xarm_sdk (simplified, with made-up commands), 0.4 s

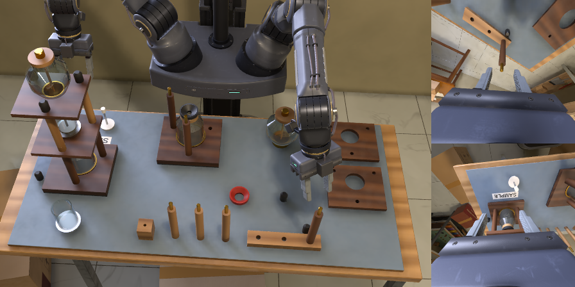R 315 -399 238, 26 0 -96, 0 100 0, 72. L 669 281 248, 29 17 -94, -51 86 0, 48. Base. Camera 1317 86 1280, -60 -5 -80, -7 100 0
right.set_servo_cartesian([315.0, -398.8, 238.0, 180.0, 15.3, -179.9])
right.set_gripper_position(555)
left.set_servo_cartesian([668.9, 280.5, 247.8, -180.0, 19.9, -149.3])
left.set_gripper_position(370)
base.move(0.0, 0.0, 0.0)

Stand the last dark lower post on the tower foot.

right.set_servo_cartesian([315.0, -399.1, 237.8, 179.9, 15.3, -179.9])
left.set_servo_cartesian([670.7, 281.1, 241.7, -180.0, 19.9, -149.8])
base.move(-0.1, -0.1, 0.0)
